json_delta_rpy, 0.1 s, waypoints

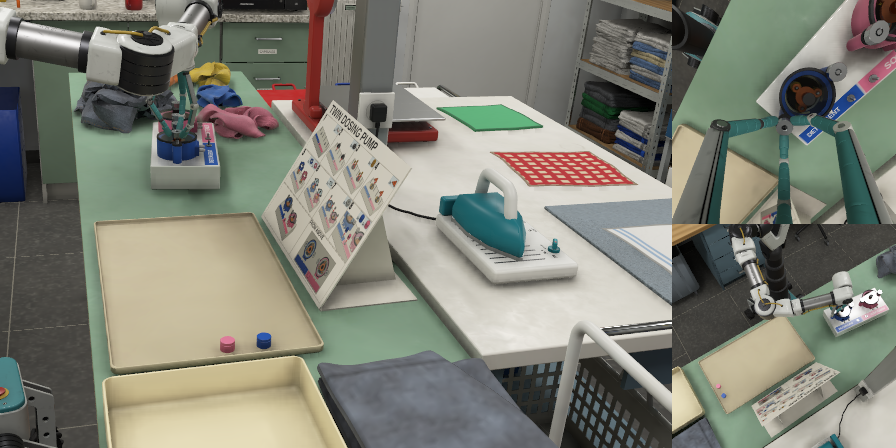R 532 -18 138, 0 0 -100, 100 -3 0, 21, tips 0 -16 199, 14 9 200, -15 9 200. Base. Camera 24 -1851 752, 42 82 -40, 90 -43 7

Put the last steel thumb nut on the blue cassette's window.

{"arm": {"position": {"x": -0.6, "y": -0.6, "z": -2.1}, "grip": 0.03, "thumb": {"thumb_x": 0.0, "thumb_y": 7.1, "thumb_z": -2.0}, "index": {"index_x": -13.1, "index_y": -6.5, "index_z": -4.8}, "middle": {"middle_x": 14.7, "middle_y": -7.4, "middle_z": -5.0}}, "base": {"forward": 0.0, "left": -0.3, "turn_left": 0.0}}
